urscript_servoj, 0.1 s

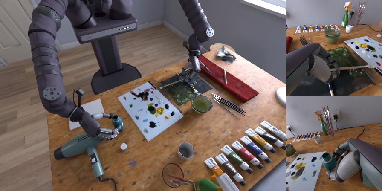R joints 17 77 3 32 46 45 -29, 829 -209 71, 5 78 -63, 100 -7 0, 36, tips 15 16 139, 21 66 141, 4 66 140, -12 61 136, -27 64 121. L joints 8 64 -23 63 76 44 -61, 729 245 33, 0 -61 -79, -100 1 -1, 0, tips 15 -33 139, 16 -50 140, 7 -36 73, -9 -33 64, -22 -33 57. Torso joints 534. Camera 1102 -213 600, -53 27 -80, 47 88 -1
servoj([0.2943, 1.3409, 0.0484, 0.5603, 0.8014, 0.7787, -0.5059]) # right
rq_move(176) # right
set_thumb([0.015, 0.016, 0.139]) # right
set_index([0.021, 0.066, 0.141]) # right
set_middle([0.004, 0.066, 0.140]) # right
set_ring([-0.012, 0.061, 0.136]) # right
set_little([-0.027, 0.064, 0.121]) # right
servoj([0.1420, 1.1161, -0.4077, 1.0958, 1.3183, 0.7690, -1.0702]) # left
rq_move(255) # left
set_thumb([0.015, -0.033, 0.139]) # left
set_index([0.016, -0.050, 0.140]) # left
set_middle([0.007, -0.036, 0.073]) # left
set_ring([-0.009, -0.033, 0.064]) # left
set_little([-0.022, -0.033, 0.057]) # left
set_torso([0.534])

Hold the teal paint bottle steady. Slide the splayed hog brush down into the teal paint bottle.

rq_move(208) # right
set_thumb([0.015, 0.023, 0.138]) # right
set_index([0.020, 0.060, 0.139]) # right
set_middle([0.004, 0.065, 0.140]) # right
servoj([0.0931, 1.0341, -0.4013, 1.1581, 1.2925, 0.7556, -1.1846]) # left
set_thumb([0.016, -0.046, 0.134]) # left
set_index([0.018, -0.037, 0.135]) # left
set_middle([0.007, -0.036, 0.069]) # left
set_ring([-0.009, -0.034, 0.061]) # left
set_little([-0.022, -0.034, 0.054]) # left
